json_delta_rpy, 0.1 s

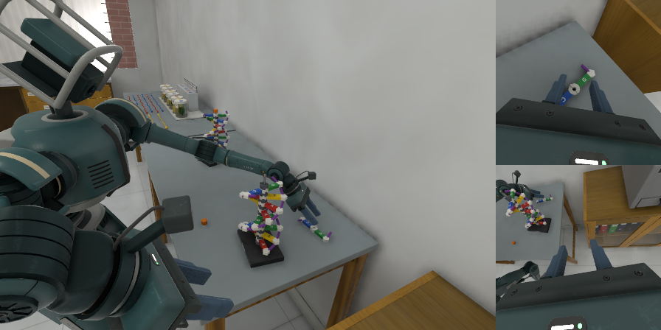R 480 -412 1132, 55 46 -70, 64 -77 0, 44. L 745 131 840, 68 -24 -70, -33 -94 1, 44. Base. Camera 529 -630 1429, -4 89 -46, 100 6 4

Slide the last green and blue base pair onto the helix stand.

{"left": {"position": {"x": 0.4, "y": 0.3, "z": -1.9}}}
